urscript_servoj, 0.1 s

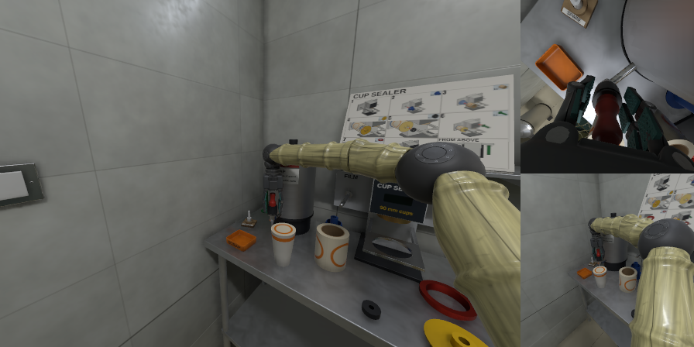R joints 125 7 61 65 131 86 39, 854 75 168, 0 0 -100, 13 -99 0, 52. Torso joints 396. Base. Camera 142 15 477, 96 16 -22, 16 -99 0
servoj([2.1833, 0.1296, 1.0583, 1.1382, 2.2876, 1.5061, 0.6887])
rq_move(137)
set_torso([0.396])
set_base([0.000, 0.000, 0.0000])

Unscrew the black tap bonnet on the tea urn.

rq_move(180)
set_base([0.000, 0.000, 0.0002])
